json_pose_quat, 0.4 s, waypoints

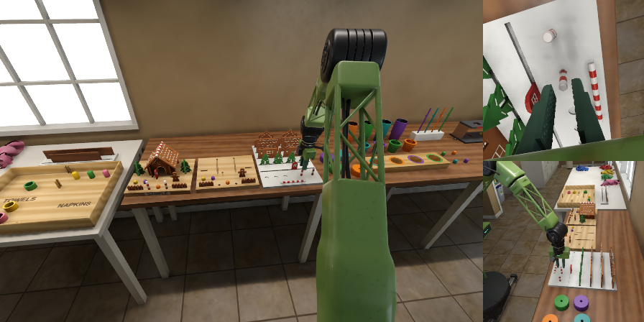R 875 -223 51, 0 0 -100, -100 0 0, 22. Base. Camera 26 185 757, 80 -9 -60, -11 -99 0
{"arm": {"position": [0.875, -0.223, 0.051], "rotation": [0.002, 0.707, -0.707, -0.001], "gripper": 0.022}, "base": [0.000, 0.000, 0.000]}

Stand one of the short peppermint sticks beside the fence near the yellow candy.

{"arm": {"position": [0.876, -0.223, 0.013]}}
